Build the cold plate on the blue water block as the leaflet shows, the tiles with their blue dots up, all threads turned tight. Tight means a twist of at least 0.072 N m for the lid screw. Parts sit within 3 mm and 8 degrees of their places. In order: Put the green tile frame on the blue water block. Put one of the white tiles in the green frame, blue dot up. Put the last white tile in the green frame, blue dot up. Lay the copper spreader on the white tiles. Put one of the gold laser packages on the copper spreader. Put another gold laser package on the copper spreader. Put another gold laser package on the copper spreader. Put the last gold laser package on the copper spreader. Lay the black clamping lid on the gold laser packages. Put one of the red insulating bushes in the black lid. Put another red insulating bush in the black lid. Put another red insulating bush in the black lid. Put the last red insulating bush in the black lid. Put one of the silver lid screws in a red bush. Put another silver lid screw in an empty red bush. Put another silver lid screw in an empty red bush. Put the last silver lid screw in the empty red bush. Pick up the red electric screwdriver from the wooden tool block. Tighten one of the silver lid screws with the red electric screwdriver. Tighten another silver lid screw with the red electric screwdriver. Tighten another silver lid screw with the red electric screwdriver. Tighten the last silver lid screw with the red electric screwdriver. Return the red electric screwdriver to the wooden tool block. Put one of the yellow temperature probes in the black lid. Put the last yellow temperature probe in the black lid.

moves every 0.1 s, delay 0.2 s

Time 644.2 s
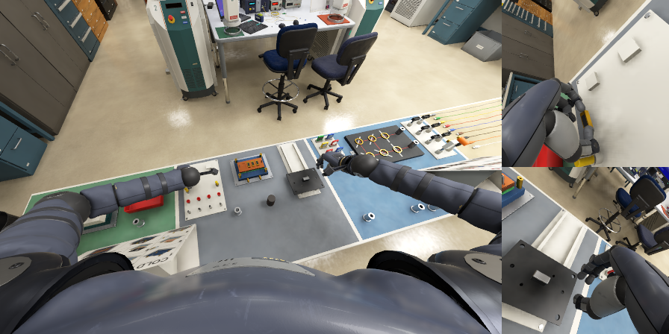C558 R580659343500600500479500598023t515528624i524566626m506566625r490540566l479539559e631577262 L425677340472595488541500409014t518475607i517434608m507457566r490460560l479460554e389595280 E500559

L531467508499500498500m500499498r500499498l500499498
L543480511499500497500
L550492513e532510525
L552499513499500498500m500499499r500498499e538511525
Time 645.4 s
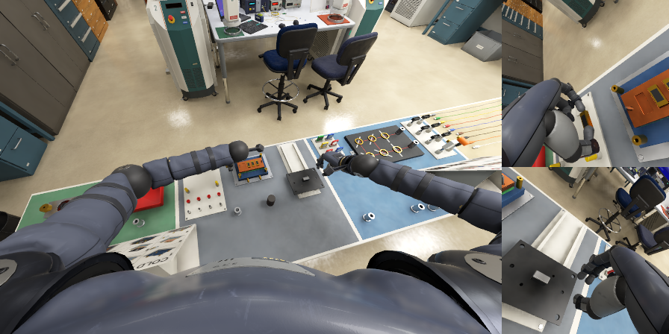C558 R580659343500600500479500598023t515528624i524566626m506566625r490540566l479539559e631577262 L478661353481597486541494409015t518474607i517434608m507455562r490457556l478458551e428600301 E500559

L525508506500500498500
L518513504
L511516502
L505514501
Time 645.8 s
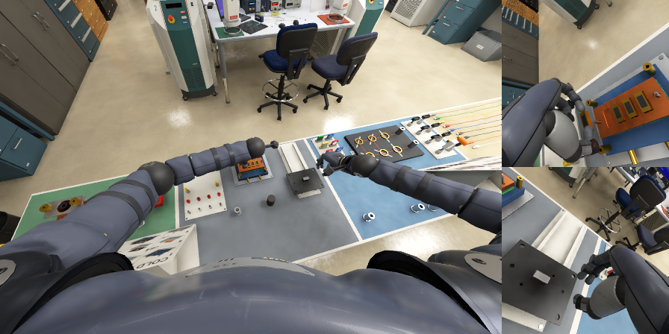C558 R580659343500600500479500598023t515528624i524566626m506566625r490540566l479539559e631577262 L491664356484597485541493409015t518474607i517434608m507455562r490457556l478458551e440601302 E500559

L501511501
L499507500
hold
hold
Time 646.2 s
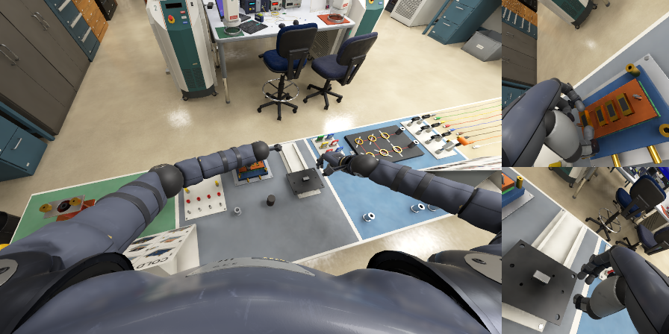C558 R580659343500600500479500598023t515528624i524566626m506566625r490540566l479539559e631577262 L493670357484598485541493409015t518474607i517434608m507455562r490457556l478458551e443602301 E500559

hold
L500500499500504497500
L500501499501507494500
L499501500501508493500e481499499
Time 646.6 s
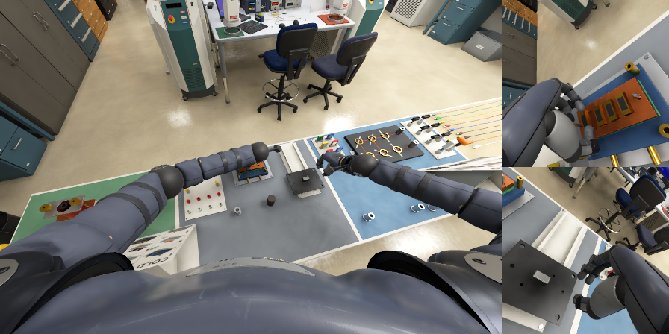C558 R580659343500600500479500598023t515528624i524566626m506566625r490540566l479539559e631577262 L493670357485598486539492408015t518474607i517434608m507455562r490457556l478458551e441603301 E500559

L499501500500508494500
L499501500500505496500t499492496
L500502499
L500502500
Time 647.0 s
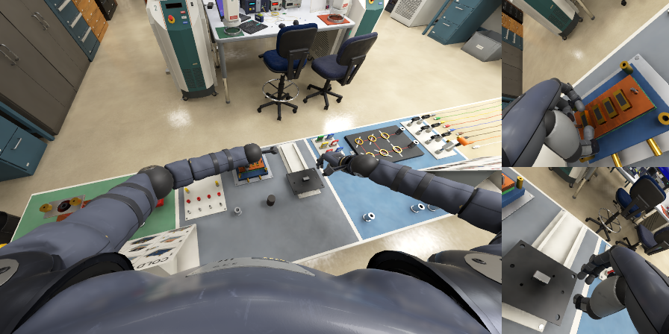C558 R580659343500600500479500598023t515528624i524566626m506566625r490540566l479539559e631577262 L493671357492599487529490405015t518474607i517434608m507455562r490457556l478458551e435603300 E500559

L500502500
L499502501
L498501501
L499501501501500502500
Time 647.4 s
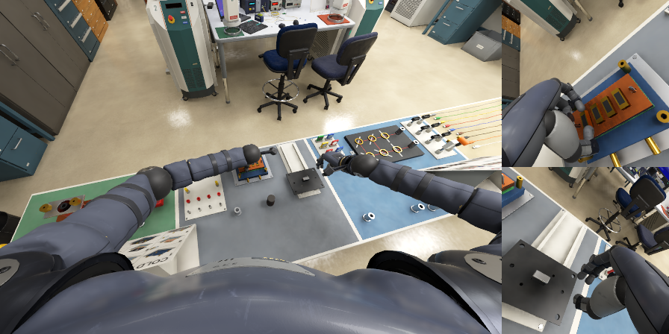C558 R580659343500600500479500598023t515528624i524566626m506566625r490540566l479539559e631577262 L493672357492599487529490405015t518474607i517434608m507455562r490457556l478458551e434603300 E500559

L500501500503500505500
L501501499504500506500
L501502499503500506500
hold
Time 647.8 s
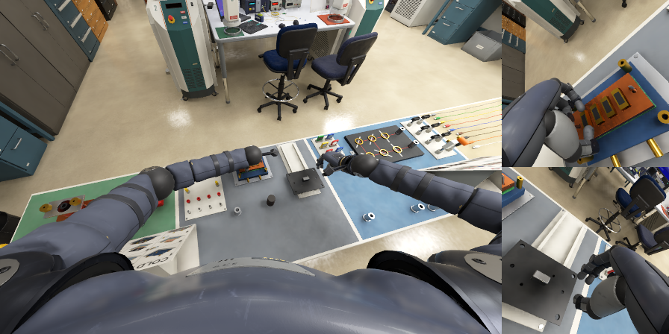C558 R580659343500600500479500598023t515528624i524566626m506566625r490540566l479539559e631577262 L493672357487599491529495404015t518474607i517434608m507455562r490457556l478458551e437603300 E500559

hold
Lt499495498i501507498
L500500500t500498499i501502499
L500499500t500501500i500499500
L500498500t500503500i500498500
L500494500t499504501i499496500
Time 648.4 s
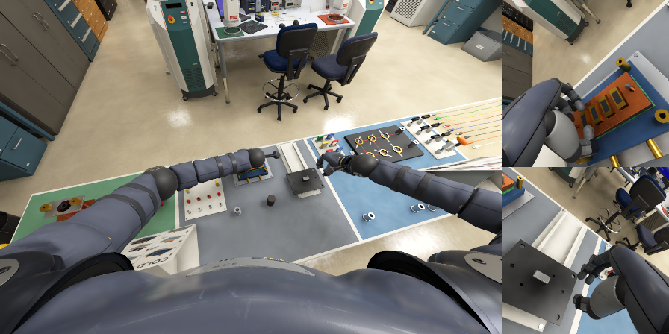C558 R580659343500600500479500598023t515528624i524566626m506566625r490540566l479539559e631577262 L493672357484598492529497404015t518474607i518433608m507455562r490457556l478458551e438603300 E500559

L500490500t499505500i499493500m500501503r500501502l500501501
L499487500i499495500m500501506r500504504l501503503
L500484499r500501505l500501504
L500481499m500500506r500501503l501502504
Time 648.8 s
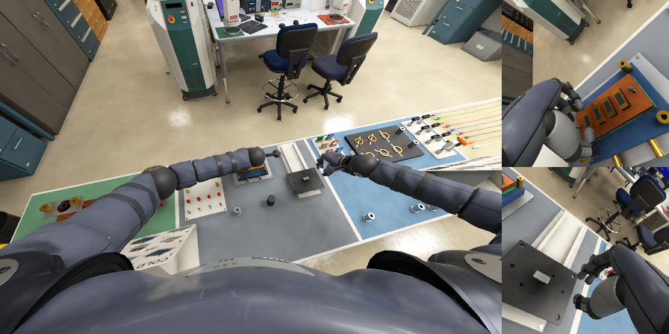C558 R580659343500600500479500598023t515528624i524566626m506566625r490540566l479539559e631577262 L493669357484598492529497404022t517479607i517428608m507456564r490457557l478458551e437602301 E500559

L500478500m500500506r500500506l500501506e495491507
L500477501
L500479500m500500503r500501505
L499487500
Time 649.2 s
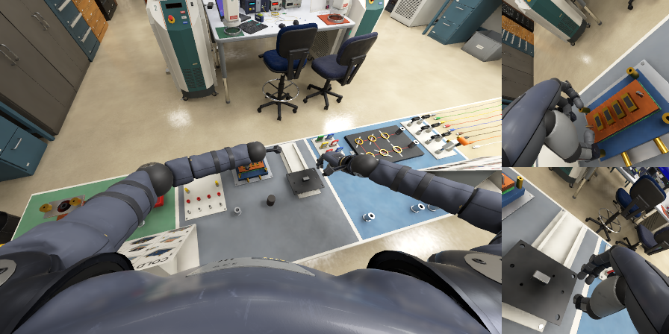C558 R580659343500600500479500598023t515528624i524566626m506566625r490540566l479539559e631577262 L493660357484598492529497404024t517480607i516427608m507456572r490459563l478461557e435599303 E500559

Ll501500501
hold
Lm500500501
hold
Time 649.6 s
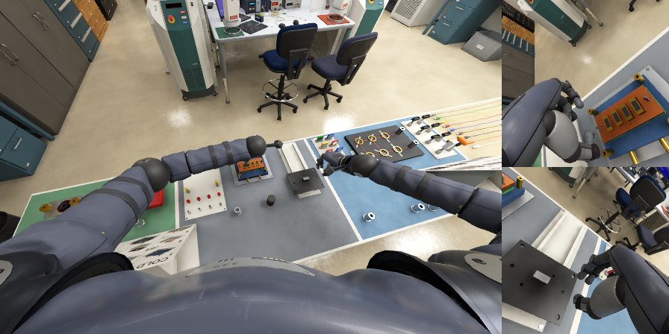C558 R580659343500600500479500598023t515528624i524566626m506566625r490540566l479539559e631577262 L493656357484598492529497404024t517480607i516427608m507456574r490460566l479461560e434598304 E500559

Lt500502504i500496506m499500505
Lt502510513i501486514m499498521
Lt500521517i504475516m498477542
Lt498528512i504476510m500445545
Lt498523504i505483502m501446529
Li505493499m502459509
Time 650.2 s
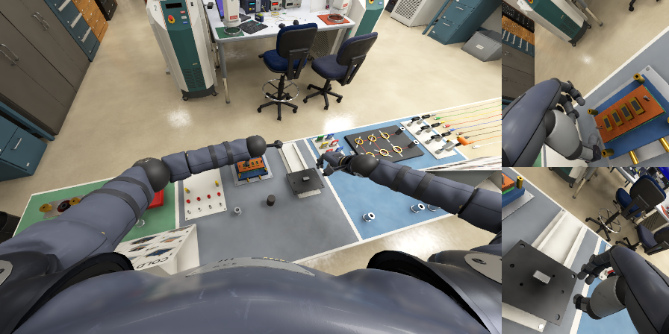C558 R580659343500600500479500598023t515528624i524566626m506566625r490540566l479539559e631577262 L493656357484598492529497404053t518494622i518406624m505447606r490460566l479461560e434598304 E500559

Lt499505499i503496499m501482500
Li502498500
hold
hold
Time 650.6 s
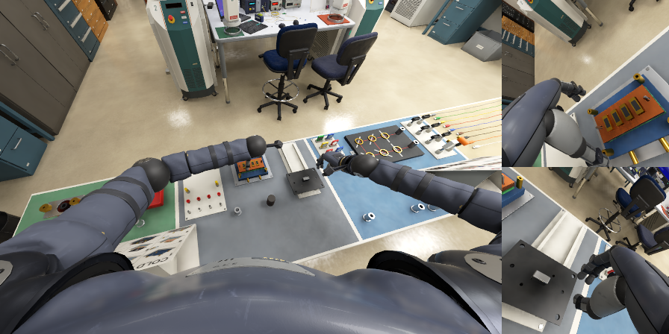C558 R580659343500600500479500598023t515528624i524566626m506566625r490540566l479539559e631577262 L493656357484598492529497404096t515512623i523394624m506396625r490460566l479461560e434598304 E500559

R499500500 Lt500499500i500502500m500501500
R493501498 Lt500491501i500509501m500509500
R486503497500499500500 Lt500488501i500513501m500512500
R480505495500498500500 Lt500485501i500514501m500512500
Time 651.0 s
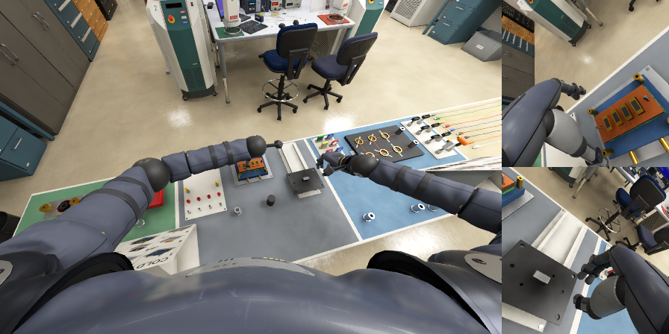C558 R579659343500600500479500598023t515528624i524566626m506566625r490540566l479539559e630578262 L493656357484598492529497404096t515512623i524395625m506395625r490460566l479461560e434598304 E500559

R477507494500498500500 L500500500t500486500i500513500m500512500
R477509494 Lt500497500i500501500m500501500
R480511495500499500500 Lt500492500i500504500m500505500r500500499l500500499
R485514497 Lt500497500i500503500m500505500r499500500l500499500
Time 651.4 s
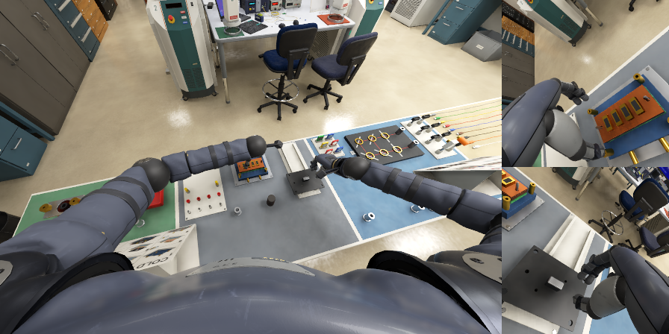C558 R571662341500600500476500597023t515528624i524566626m506566625r490540566l479539559e628583264 L493656357484598492529497404068t515495624i524412625m506410625r490460566l479461560e434598304 E500559

R492517498 Lt500492500m500504500r500500499l500500499
R496516499 Lt500499500i500502500m500502500r500499500l500500501
R499514499 Lt500496500i500502500m500502500l500501500
R500511500 Lt500502500i500501500l500500501
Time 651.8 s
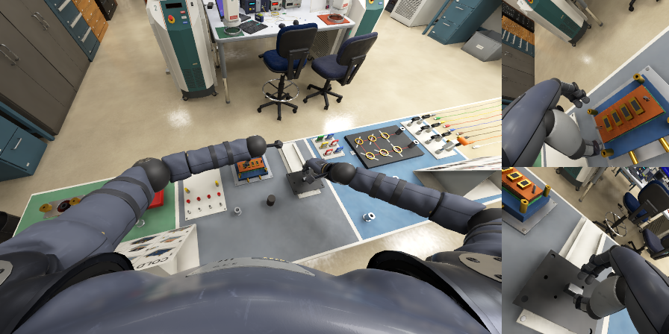C558 R565668340500600500476500597023t515528624i524566626m506566625r490540566l479539559e625588265 L493656357484598492529497404060t515489624i524415625m506414625r490460566l479461559e434598304 E500559

R500508500
R500505500 Lt500502500
Lr500501500
hold
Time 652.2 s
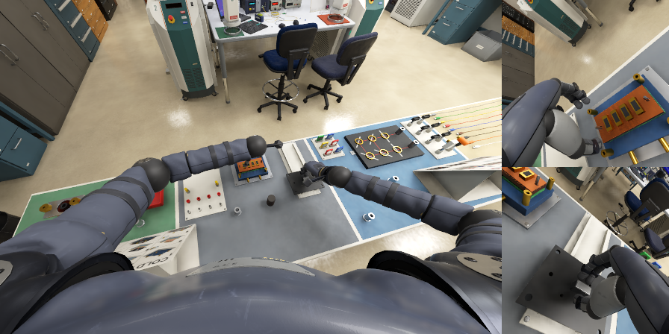C558 R565673340500600500476500597023t515528624i524566626m506566625r490540566l479539559e623590265 L493656357484598492529497404059t515490624i524416625m506416625r490459566l479461560e434598304 E500559

hold
Rt500504500i500494500m500495500 Lt500495500i500505500m500505500
hold
Ri500494500m500495500 Lt500495500i500505500m500505500
Rt500504501i500493500m500495500 Lt500497500i500501500m500502500l500500499
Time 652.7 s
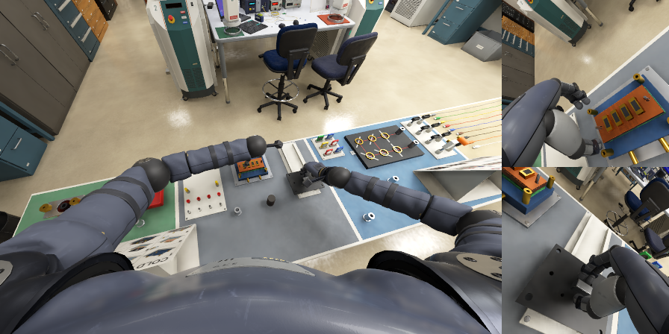C558 R565673340500600500476500597017t515530624i524562626m506563626r490540566l479539559e623590265 L493656357484598492529497404053t515487624i524420625m506419625r490460566l479461560e434598304 E500559

Ri500494500m500495500 Lt500490499i500504500m500505499r500499498l500500498
Rt500504500i500498499m500495500 Lt500498500i500502500m500502500r500499500l500500499
R500500499t501505498i499495498m500498499 Lt500501500i500501500m501500500r500500501
Rt501513495i498492497m500496497r500500498l500500498 Li500499500
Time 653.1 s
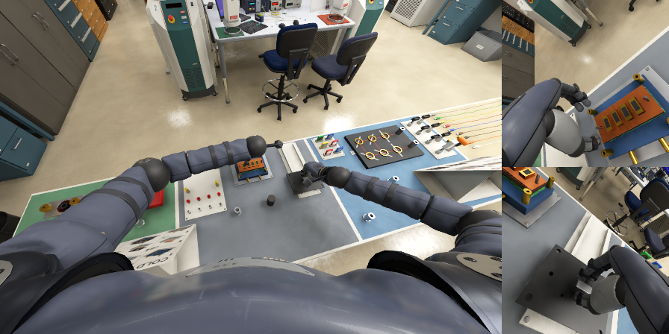C558 R565673340500600500476500597011t515532625i524558626m506558626r490540566l479539559e623590265 L493656357484598492529497404042t515480624i524423625m506424625r490459565l478461559e434598304 E500559

Rt502520492i498489496m500492495r500500497 Lm500499500l501500501
Rt502521493i498488496m500491496l501500497
R500497500t502520493m499491496r500500497 L496500497
R499492500r500500497l501501497 L489501492
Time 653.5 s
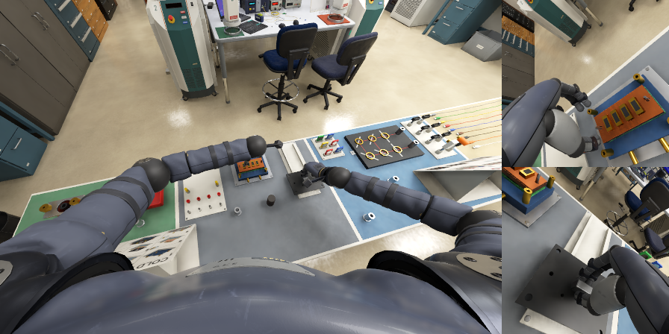C558 R565673340500600500476500597009t515534624i524557626m507558625r490540563l479539557e623590265 L493656357484598492529497404047t515484624i524423625m506422625r490460566l479461560e434598304 E500559

R498481500e506488503 L480502486500501499500
R497467501t503520493r500500497l500500498 L473502482501503498500
R488461503l500500498 L467502478501504498500
R474465507r500501497l500500498 L462503473501505497500e451497480
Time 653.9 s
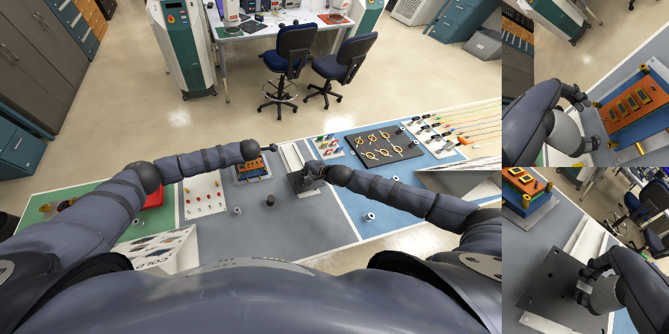C558 R565665340500600500476500597009t514534624i524557626m506558625r490540560l479540554e625586265 L485657352485599493527497404047t515484624i524423625m506422625r490460567l479461560e424599300 E500559

R462475511 L457503471501506496500e445493475
R455488513 L454504470501507496500e444490470
R452496514r500501498l500501499 L454505469501508496500e445486465
R451498514 L454505468501508495500e447480462
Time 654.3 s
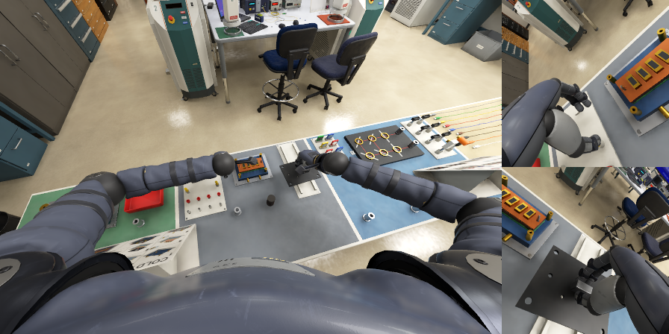C558 R550655344500600500476500597009t514534624i524557626m506558625r490541558l479540552e620589273 L467658340489599496518498402047t515484624i524423625m506422625r490460567l479461560e401597290 E500559

R452499513500499500500 L455503469501507495500
R454499513r499501499l500501499 L456503470501507496500
R456499512 L460504472500506497500
R459498512 L464504475500505497500
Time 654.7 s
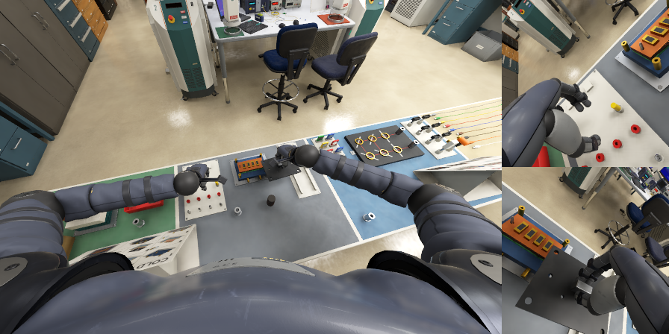C558 R529655350500600500475500597009t514534624i524557626m506558625r490542556l478541551e605597285 L448660327496600499506500400047t515484624i524423625m506422625r490460567l479461560e379587272 E500559

R463499511e468506519 L469505479501504497500
R466499510 L474507482501503498500
R470499508 L482510487500502499500
R474501507 L490513493
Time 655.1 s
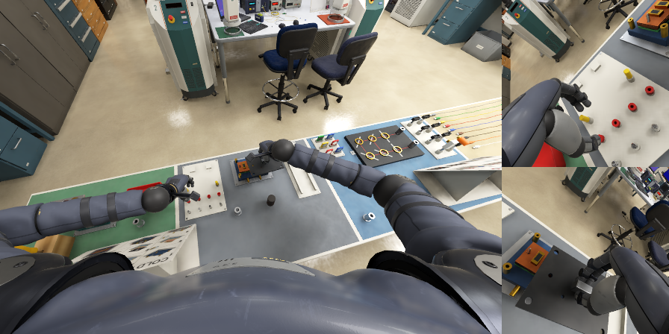C558 R513655355500600500475500597009t514534624i524557626m506558625r490542556l478542551e590601293 L434662317500600500500500400047t515484624i524423625m506422625r490460567l479461560e370577259 E500559

R478503507 L496511497
R482506506
R488508503 L500501500
R495509500
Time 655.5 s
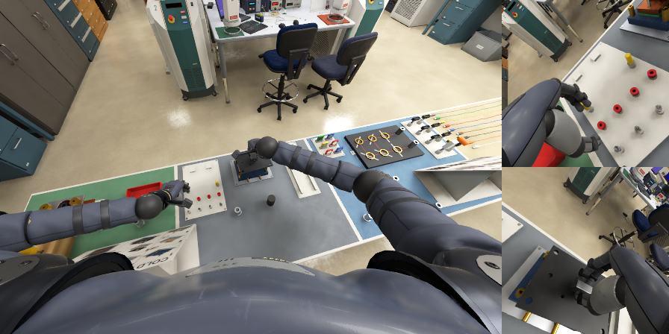C558 R502657358500600500475500597009t514534624i524557626m506558625r490542556l478542551e580603296 L431666315500600500499500400047t515484624i524423625m506422625r490460567l479461560e369577257 E500559

R499506500
R500502500
Rt504520493r500501500
hold
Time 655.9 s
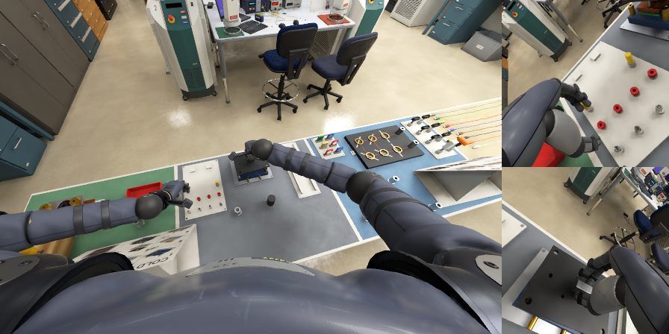C558 R501660359500600500475500597009t514534624i524557626m506558625r490542556l478542551e578604296 L431666315500600500499500400047t515484624i524423625m506422625r490460567l479461560e369577257 E500559

hold
R501500500501502500500 L500500499
R501501500502503501500
R500502500501504501500
